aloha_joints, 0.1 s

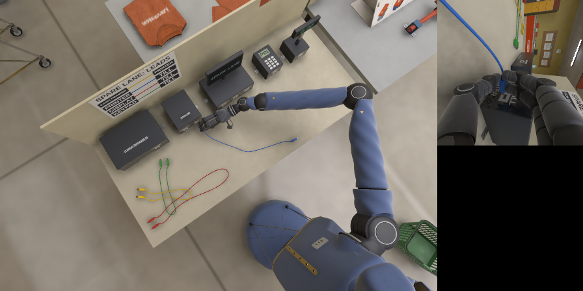R joints 92 47 -115 93 4 24 85, 922 -64 61, 30 91 -30, 15 27 95, 3, tips 0 -29 181, 15 -6 166, -15 -1 170. Torso joints 565. Base. Camera 633 99 1339, 12 -12 -99, -69 -72 1
[1.603, 0.812, -2.006, 1.623, 0.074, 0.423, 1.483, 0.02, 0.000, -0.029, 0.181, 0.015, -0.006, 0.166, -0.015, -0.001, 0.170, 0.565, 0.000, 0.000, 0.000]

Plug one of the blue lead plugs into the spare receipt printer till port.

[1.596, 0.808, -2.002, 1.611, 0.083, 0.428, 1.471, 0.00, 0.000, -0.014, 0.178, 0.015, -0.016, 0.159, -0.015, -0.008, 0.166, 0.565, 0.000, 0.000, 0.000]
